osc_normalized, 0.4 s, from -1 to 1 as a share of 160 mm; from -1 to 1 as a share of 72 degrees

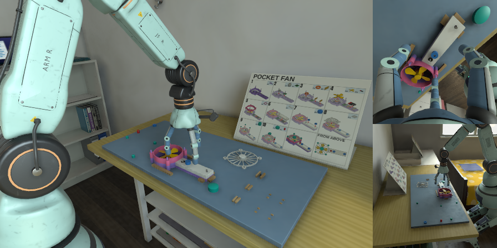R 363 -41 90, 0 1 -100, -100 -8 0, 109, tips 0 -63 152, 54 31 152, -54 31 152. Base. Camera -111 -498 441, 67 64 -37, 67 -74 -6

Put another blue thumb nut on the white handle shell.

[0.000, 0.000, 0.000, 0.000, 0.000, 0.000, -1.00, 0.000, -0.041, -0.012, 0.017, 0.009, -0.006, -0.017, 0.008, -0.004, 0.000, 0.000, 0.000]
